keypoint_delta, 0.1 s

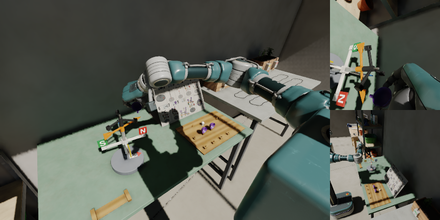R -111 345 540, 5 85 52, -100 4 4, 23, tips 16 21 124, 15 73 125, 6 44 67, -10 41 60, -21 40 54. Base. Camera 683, 1 56 83, 100 -2 0

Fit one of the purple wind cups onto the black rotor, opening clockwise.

R490500482487501499516500499t500505499i501495499m500500500r500500500l500500500 B500500500
